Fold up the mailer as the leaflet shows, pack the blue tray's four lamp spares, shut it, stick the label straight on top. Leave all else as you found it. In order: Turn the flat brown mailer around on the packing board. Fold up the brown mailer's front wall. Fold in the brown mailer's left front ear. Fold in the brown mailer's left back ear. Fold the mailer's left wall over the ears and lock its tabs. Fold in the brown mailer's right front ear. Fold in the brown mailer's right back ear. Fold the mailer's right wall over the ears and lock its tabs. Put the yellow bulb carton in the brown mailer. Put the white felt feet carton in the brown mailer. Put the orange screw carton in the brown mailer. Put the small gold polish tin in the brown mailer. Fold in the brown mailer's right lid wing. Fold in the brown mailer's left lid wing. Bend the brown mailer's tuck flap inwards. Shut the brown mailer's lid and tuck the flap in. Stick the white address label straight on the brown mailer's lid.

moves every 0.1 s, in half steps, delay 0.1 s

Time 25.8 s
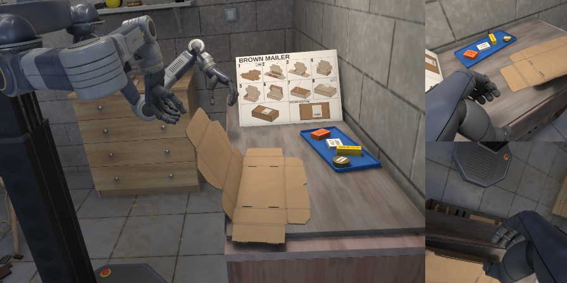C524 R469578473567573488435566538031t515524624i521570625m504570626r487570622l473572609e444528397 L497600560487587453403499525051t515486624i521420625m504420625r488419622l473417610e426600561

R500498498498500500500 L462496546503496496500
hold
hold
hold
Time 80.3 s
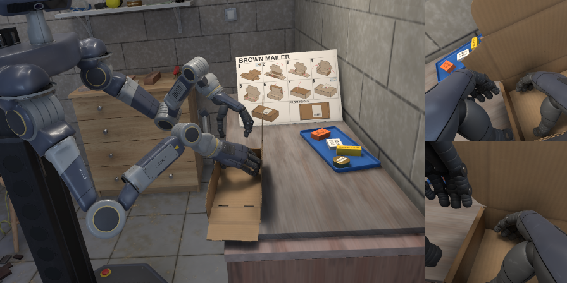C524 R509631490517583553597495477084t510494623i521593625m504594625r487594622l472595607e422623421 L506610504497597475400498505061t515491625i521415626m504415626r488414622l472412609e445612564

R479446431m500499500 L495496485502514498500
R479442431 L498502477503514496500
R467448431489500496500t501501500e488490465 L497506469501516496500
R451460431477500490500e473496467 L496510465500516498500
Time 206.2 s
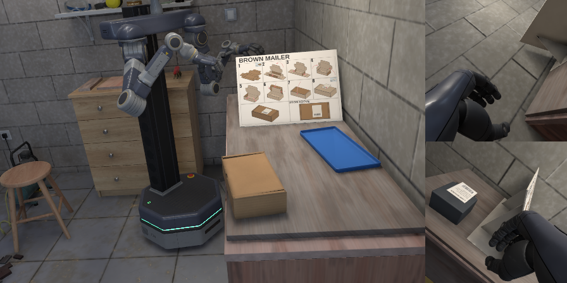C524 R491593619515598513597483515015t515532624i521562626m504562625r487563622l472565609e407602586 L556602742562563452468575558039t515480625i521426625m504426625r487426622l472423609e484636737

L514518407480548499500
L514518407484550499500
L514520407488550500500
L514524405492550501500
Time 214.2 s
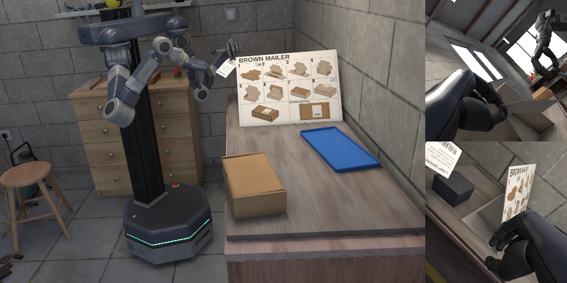C524 R481593597514598515595483526015t515532624i521562626m504562625r487563622l472565609e401602557 L515583668508554416509583555007t520459624i522449623m504425625r487425622l472422609e470634714

B504446524
B505444526
B505441526
B505438527
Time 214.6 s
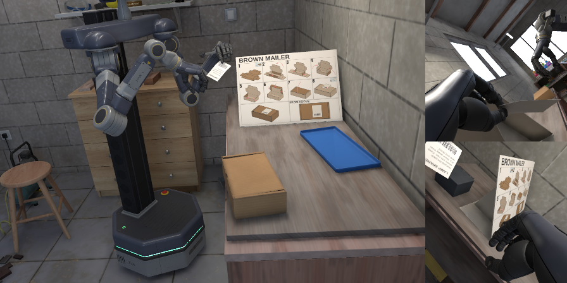C524 R474593582513598516593483533015t515532624i521562626m504562625r487563622l472565609e398602537 L504583655515554417505583555007t520459624i522449623m504425625r487425622l472422609e456634698

B506436528
B506435530
L498500500 B506433530
B506431531
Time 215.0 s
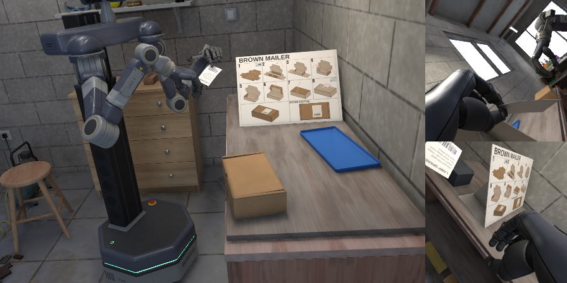C524 R469593563511598517590483541015t515532624i521562626m504562625r487563622l472565609e397602512 L492583639522554419500583555007t520459624i522449623m504425625r487425622l472422609e441634677

B507429532
B507428532
B507427532
B506426533
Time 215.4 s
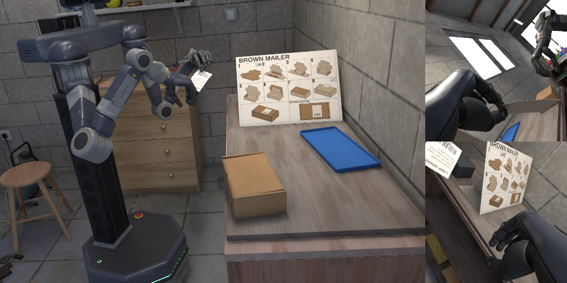C524 R465593542509598518585483549015t515532624i521562626m504562625r487563622l472565609e398602485 L480583620530554421495583555007t520459624i522449623m504425625r487425622l472422609e426634653

B507425534
B507425534
B507425533
B507425533
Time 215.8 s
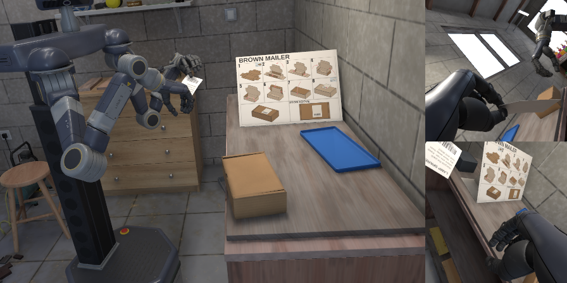C524 R463593520508598519580483558015t515532624i521562626m504562625r487563622l472565609e402602456 L470583599538554425489583554007t520459624i522449623m504425625r487425622l472422609e412634626

B507426533
B507426534
B506427533
B506428532
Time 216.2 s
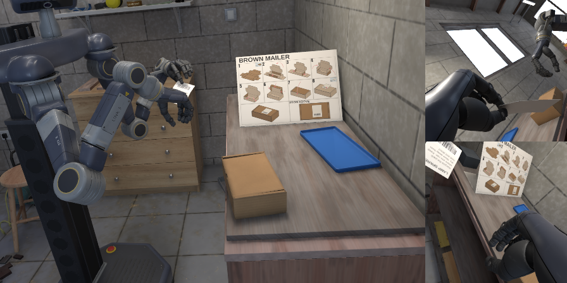C524 R463593498506598520574483565015t515532624i521562626m504562625r487563622l472565609e409602428 L462583577545554429484583553007t520459624i522449623m504425625r487425622l472422609e402634598

B506429531
B507430531
B507432531
B506434530
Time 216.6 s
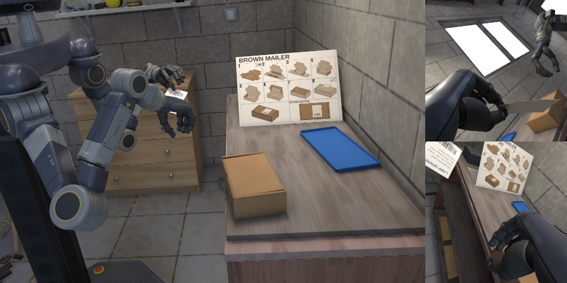C524 R465593476504598520567483572015t515532624i521562626m504562625r487563622l472565609e419602402 L457583555552554434479583551007t520459624i522449623m504425625r487425622l472422609e395634570

B505436529
B505438528
B505441526
B505443525
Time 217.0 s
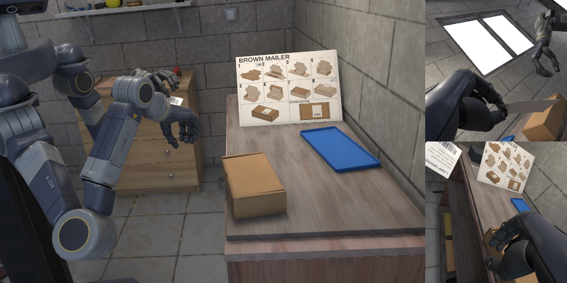C524 R469593458502598520560483578015t515532624i521562626m504562625r487563622l472565609e429602379 L453583535557554438474583549007t520459624i522449623m504425625r487425622l472422609e390634545

B505446524
B504449523
B504452521
B503455520
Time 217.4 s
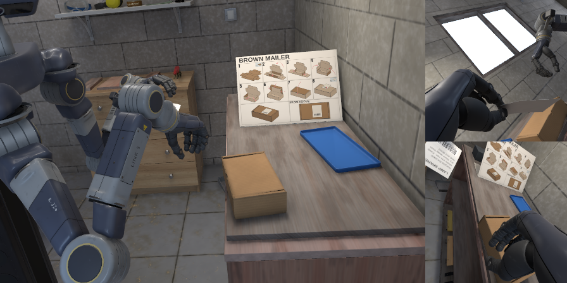C524 R474593442500598521555483582015t515532624i521562626m504562625r487563622l472565609e440602360 L453583518562554443471583547007t520459624i522449623m504425625r487425622l472422609e389634523

B503459519
B503462517
B503466515
B502469514
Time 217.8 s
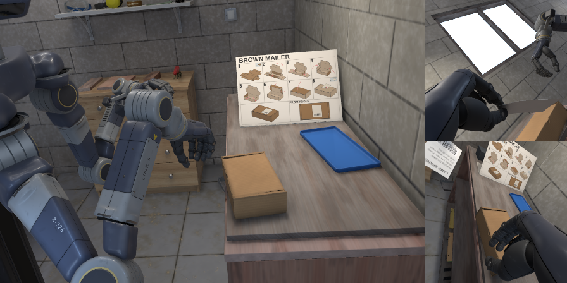C524 R477593431499598521550483585015t515532624i521562626m504562625r487563622l472565609e449602347 L452583506565554446468583545007t520459624i522449623m504425625r487425622l472422609e389634506

B502473512
B502477510
B501482508
B501486507
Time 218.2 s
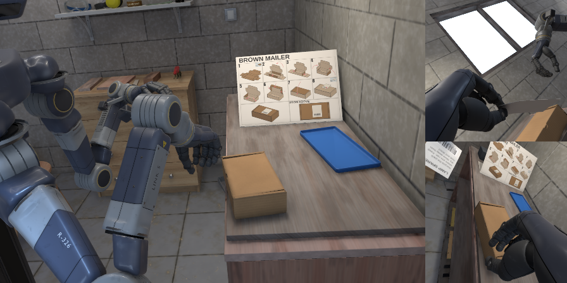C524 R480593424499598521547483586015t515532624i521562626m504562625r487563622l472565609e455602338 L453583498566554449467583544007t520459624i522449623m504425625r487425622l472422609e389634495

B501489505
B500493503
hold
hold
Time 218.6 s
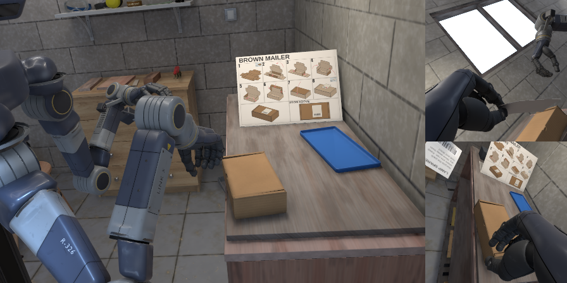C524 R482593421498598521546483587015t515532624i521562626m504562625r487563622l472565609e458602334 L453583495567554449466583544007t520459624i522449623m504425625r487425622l472422609e389634491

hold
hold
hold
hold
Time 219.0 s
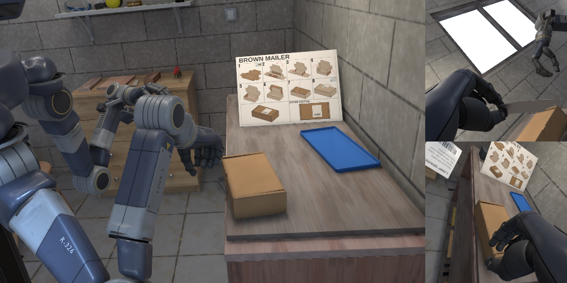C524 R481593422498598520546483587015t515532624i521562626m504562625r487563622l472565609e458602334 L453583495567554449466583544007t520459624i522449623m504425625r487425622l472422609e389634491

R537504508493512505500 L541494487507480505500
R576510519486526512500 L586488474512458510500
R593514524483530513500 L603486469515450509500
R593514524485530514500 L602486471516450503500
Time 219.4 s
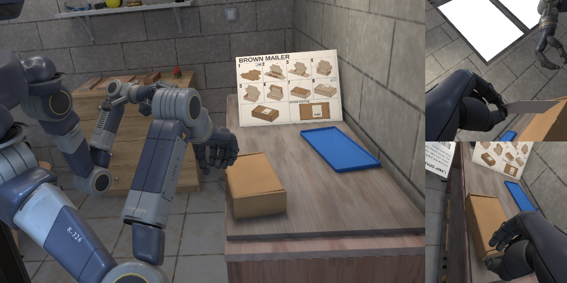C524 R492595424495599514557492582015t515532624i521562626m504562625r487563622l472565609e463598337 L465582493572560466453579541007t520459624i522449623m504425625r487425622l472422609e390634490

R589512524486530512500e542452540 L598486472516452499500
R585512523484530511500e539450543 L596486474515452495500
R580510520486528510500e535454547 L587490477514454492500
R574510519488526508500 L575496476512456490500
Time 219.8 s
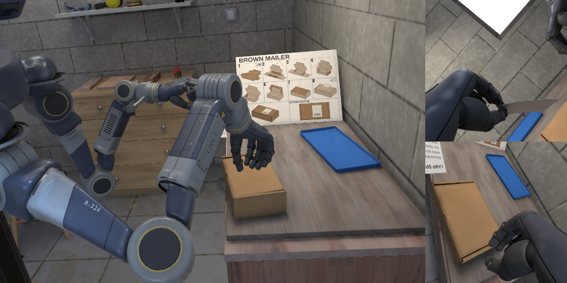C524 R511598429486599504573507568015t515532624i521562626m504562625r487563622l472565609e472588346 L487580489578562500441575530007t520459624i522449623m504425625r487425622l472422609e395634488

R560508515491522507500 L565502475512458488500
R531502507493512503500 L554506469510460488500
L545508463508462487500
L535510459508464487500
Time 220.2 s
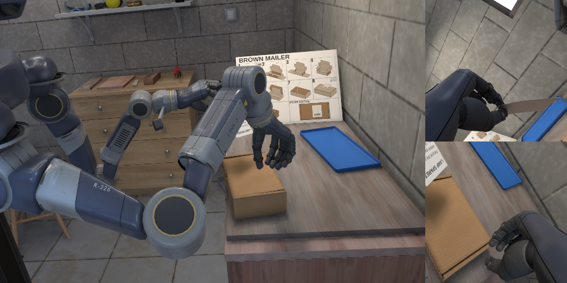C524 R522599431482598500581515557015t515532624i521562626m504562625r487563622l472565609e476581355 L501581485578556529439577517007t520459624i522449623m504425625r487425622l472422609e398634483

L526514456508464487500
R498500500 L522518455506464487500
L519524448507460485500e528494480
L514530442507454483500e544488479
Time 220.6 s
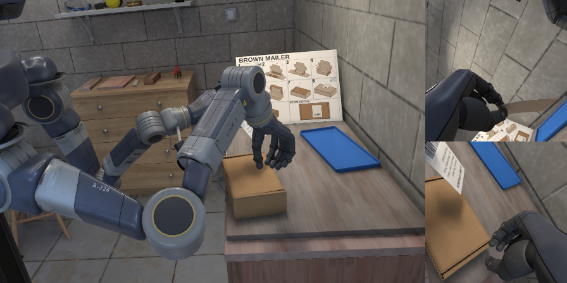C524 R521599431483598500581514557015t515532624i521562626m504562625r487563622l472565609e476581355 L507585476571547552443582505007t520459624i522449623m504425625r487425622l472422609e401634477

L506536432505450481500
L499544425504450478500
L495548426504452478500
L489552433503454482500
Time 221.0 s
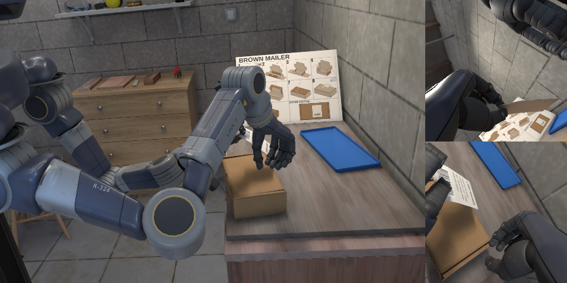C524 R521599431483598500581514557015t515532624i521562626m504562625r487563622l472565609e476581355 L508594461554535576456589490007t520459624i522449623m504425625r487425622l472422609e413630470

L487540455500466488500
L491520482499484496500
hold
hold
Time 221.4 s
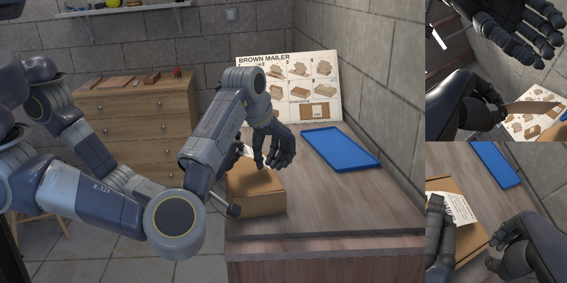C524 R522599431483598500581514557015t515532624i521562626m504562625r487563622l472565609e476581355 L506600453541531586466593483007t520459624i522449623m504425625r487425622l472422609e422624460

hold
hold
hold
L499500504
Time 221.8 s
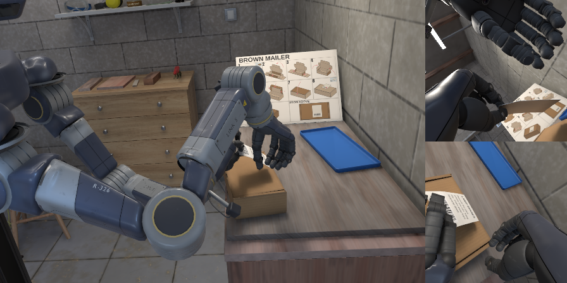C524 R521599431483598500581514557015t515532624i521562626m504562625r487563622l472565609e476581355 L506600453540531586466592482007t520459624i522449623m504425625r487425622l472422609e422624460

hold
hold
hold
R497508520500496500500 L498514502
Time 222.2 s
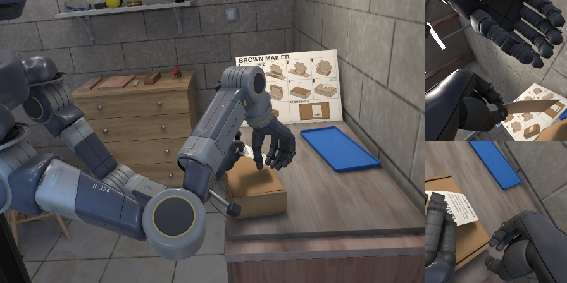C524 R521599431483598500581514557015t515532624i521562626m504562625r487563622l472565609e476581355 L507601454540532586466592482007t520459624i522449623m504425625r487425622l472422609e422624460

R495518538500492500500 L498530502
R494524546500490500500 L498536502
R494522544500490500500 L496532501
R495520542500492498500 L494528499500498498500
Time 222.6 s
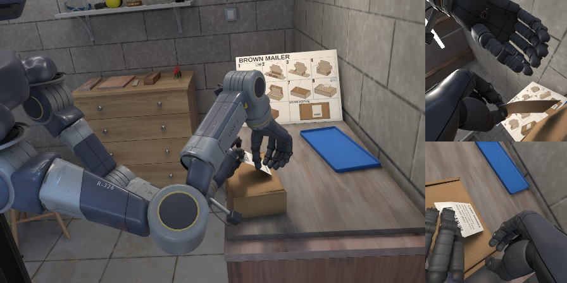C524 R521603438482598499577514562015t515532624i521562626m504562625r487563622l472565609e477582359 L507607454540531586466592483007t520459624i522449623m504425625r487425622l472422609e421624460

R493520541500492498500 L492524501
R493522541500490500500e501502527 L490524500500500498500
R493520539500492500500e502498525 L488522500
R496510526500496500500 L492512501500500498500
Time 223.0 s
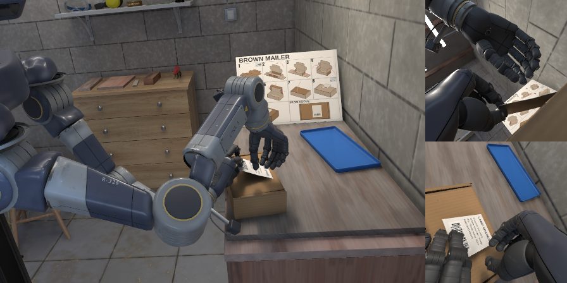C524 R520608447483598498573514567015t515532624i521562626m504562625r487563622l472565609e477583365 L505613453540531586467593483007t520459624i522449623m504425625r487425622l472422609e419625460

L496502501
hold
R498498500
hold
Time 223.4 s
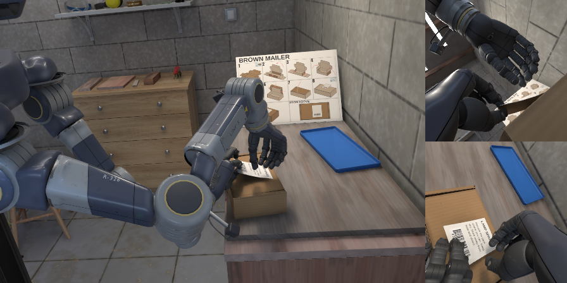C524 R520609449482598498572514568015t515532624i521562626m504562625r487563622l472565609e478583367 L505614453541530586468593483007t520459624i522449623m504425625r487425622l472422609e419625460

hold
hold
R497498504
hold
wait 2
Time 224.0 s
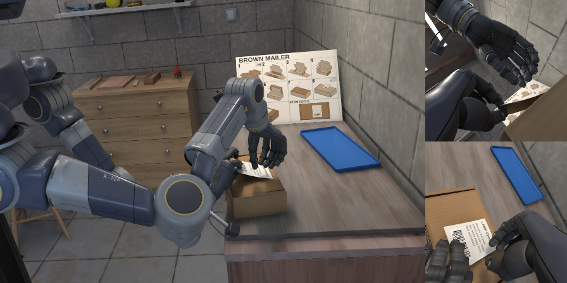C524 R520609450482598498572514568015t515532624i521562626m504562625r487563622l472565609e478583367 L505614453541530586467593483007t520459624i522449623m504425625r487425622l472422609e419625460

R497512518
R496526534
R495532532
R497530518
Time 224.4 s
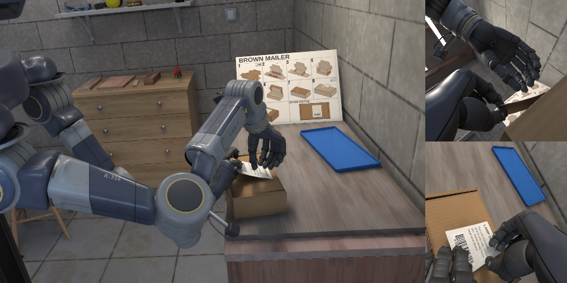C524 R520612453482598498572514568015t515532624i521562626m504562625r487563622l472565609e477584370 L505614453541530586468593483007t520459624i522449623m504425625r487425622l472422609e419625460

R497528506
R496526499
R498516500
hold
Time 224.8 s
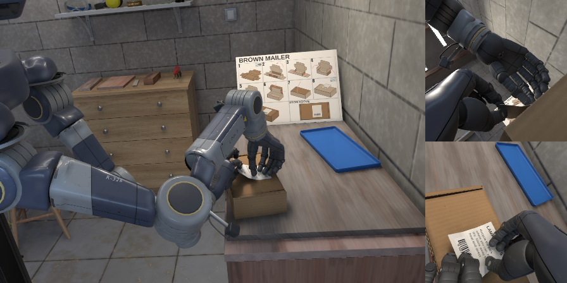C524 R520618455482598498572514568015t515531624i521562626m504562625r487563622l472565609e476587371 L505614453540530586467593483007t520459624i522449623m504425625r487425622l472422609e419625460

hold
Rm500502501
Lt502510502i500496500m500495500r500494500l500496500
Rm499502501 Lt503516502i499496500
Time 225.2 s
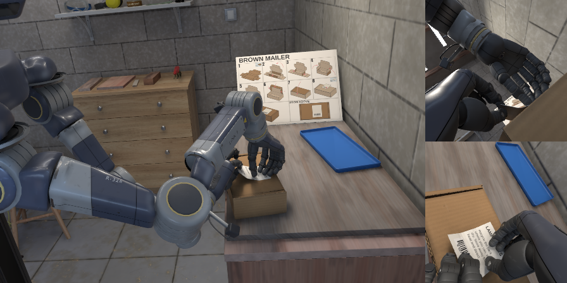C524 R520618456483598498572514568015t515531624i521562626m504561625r487563622l472565609e476587372 L505614453540530586467593483007t519459624i522449623m504425625r487425622l472422609e419625460

Lt506517502i499496500
Rm499503502r501500500 Lt506517501i499496500l500498500
Lt505511501i501496500
Rm500504502 L500502500t503504501i501496500
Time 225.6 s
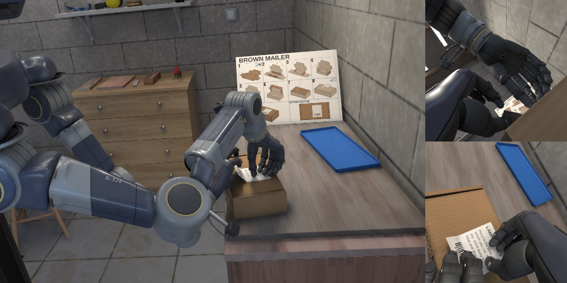C524 R520618456483599498572514568015t515531624i521562625m504561624r487562622l472565609e476587371 L504613453540530586468593483027t522474626i521444623m504420625r487419622l472419609e419625460

Lt501493500i501495500
Rr499500500 Lt499488500i501495501
Lt498484498i501494501
Rm500505502 Lt496482496i501493501
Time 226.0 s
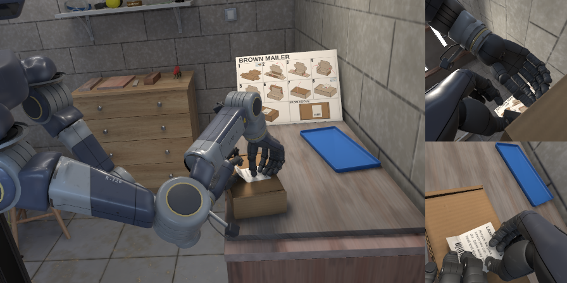C524 R520618456483599498572514568015t515531624i521562625m504561624r488562622l472565609e476587371 L505614453541530586467593483028t523473627i522439623m504420625r487419622l472418609e419625460

Lt494489498i501494501
Ri500501500m500506503 Lt492495498i501494500
Lt491502499
Ri500502500m500507503 L494496499t492507500i500498500
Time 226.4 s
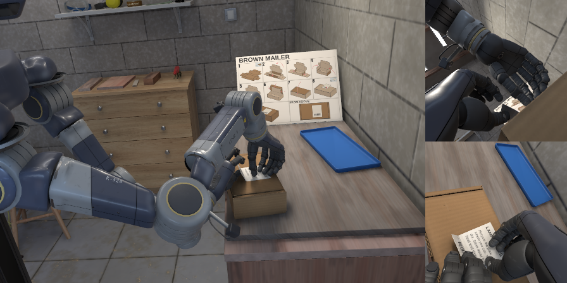C524 R520618456483599498572513568014t515531624i521561625m504561624r487562622l472565609e476587371 L505614453541530586467593483024t521464626i523431625m504420625r487419622l472418609e419625460

L485494493t494508500
L470492487t498507500
Rm500508504 L451490489t502502499
R498504498500500500500 L434488497t504494499
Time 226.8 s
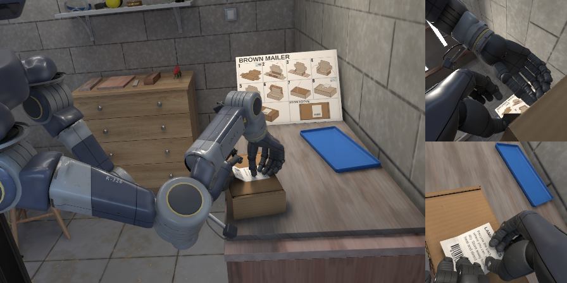C524 R520618456483599498572514568014t515531624i521561625m504560624r487562622l472565609e476587371 L502613452541530586468593483036t517476627i523429625m504420625r487419622l472418609e418626460

R498496498i500503501m499509504 L418486514t504484498
R497488504i500502501m499509504 L410486529t502487498i499500500
R497488528i500499500 L408486539t500493499
R494494548m500501500 L413486536t498499500i498500501
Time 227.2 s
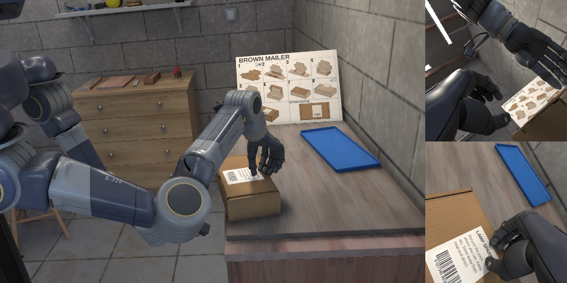C524 R520617456483599498572513568019t515531624i521564626m504567628r487562622l472565609e476586372 L486611454541530586467593483025t522465625i523429625m504420625r487419622l472418609e407632466

R494508537m500495498 L443490523
R497520516m500494497e500500512
R500520502m500495498 Lt499500500
Rm501497499 L502500498
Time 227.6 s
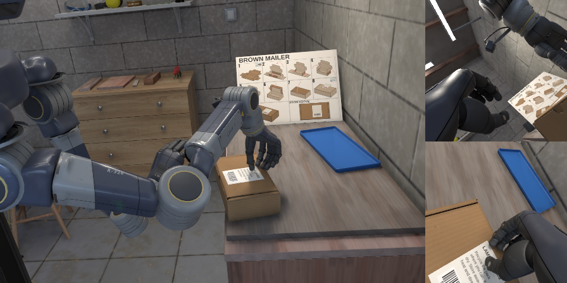C524 R519618463484599498572513568017t515531624i521562625m504564626r487562622l472565609e477585377 L474608459541530586468593483025t520464625i521429626m504420625r487419622l472418609e396635470

hold
Rm500499501
hold
Rm500501501 L498500500
Rm500502502
Ri500501501
L498500498
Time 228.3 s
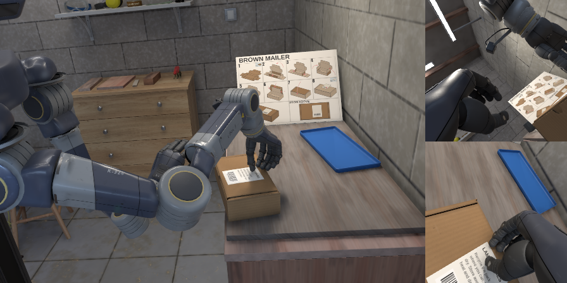C524 R520618463484599499572512568015t515531624i521562625m504561624r487562622l472565609e477585377 L474609459541530586468593483024t520464625i521429626m504420625r487419622l472418609e396635470

Rm500503502
hold
hold
R494500497m500503502
R492488501m500504502
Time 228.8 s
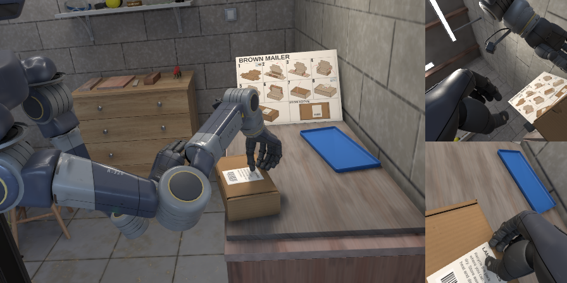C524 R519618463484599499572512568015t515531624i521562626m504561625r487562622l472565609e477585377 L474609459541530586468593483024t520464625i521429626m504420625r487419622l472418609e397635470

R475484516500498502500
R456484533500496502500i500500499m499500500
R446492543500496500500m500498499
R448502542500496500500
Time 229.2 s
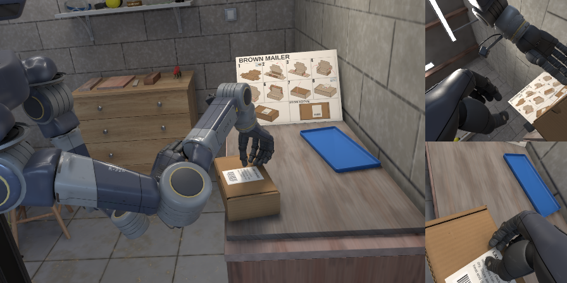C524 R513616468482598498571514569017t515531624i521562625m504564627r487562622l472565609e477584380 L474609459541530586468593483024t520464625i521429626m504420625r487419622l472418609e397635470

R465514528500496500500
R482520513
R498514502
R506506499
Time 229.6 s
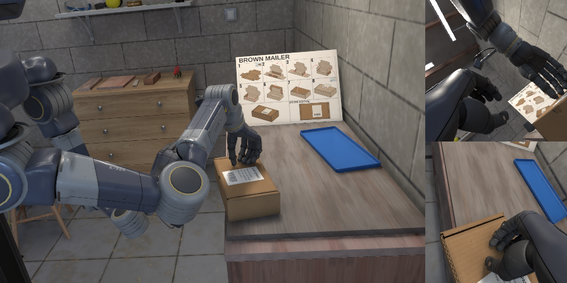C524 R507618473483599498569514571015t515531624i521562625m504562625r487562622l472565609e476586383 L474609459541530586468593483024t520464625i521429626m504420625r487419622l472418609e397635470

R519504497
R529502497
R533502496m499503501e505484507
R533502496m499504501
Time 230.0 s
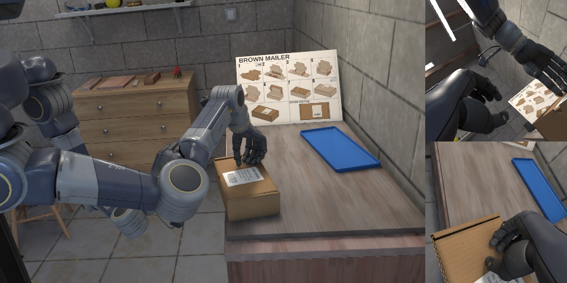C524 R511619473483598498569514571014t515531624i521562625m504559624r487562621l472565609e476585384 L474609459541530586468593483024t520464625i521429626m504420625r487419622l472418609e397635470

R529502497m499505502r500502500
R523502496i500500501m500505502
Rm500505503
Rm500506503
